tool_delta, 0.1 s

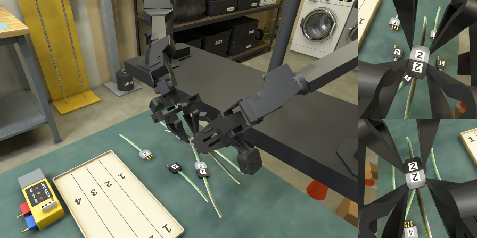R 42 431 506, 43 77 -47, -75 1 -66, 31. L 71 428 473, -37 83 43, 76 0 65, 31. Camera 518, 1 59 81, 100 -2 0

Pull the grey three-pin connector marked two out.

R497500500500499500490 L498500501500500500490
